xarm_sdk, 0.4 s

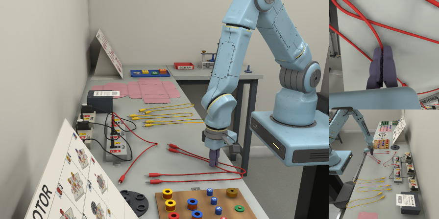R 423 210 19, 1 0 -100, 85 52 1, 2. Base. Camera 711 1104 511, -14 -93 -33, -99 14 2
arm.set_servo_cartesian([423.3, 210.1, 19.0, 179.6, 0.3, 121.5])
arm.set_gripper_position(25)
base.move(0.0, 0.0, 0.0)

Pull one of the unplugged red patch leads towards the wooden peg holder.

arm.set_servo_cartesian([408.2, 224.8, 14.7, 179.5, 0.2, 121.5])
arm.set_gripper_position(2)
base.move(0.0, 0.1, 0.0)
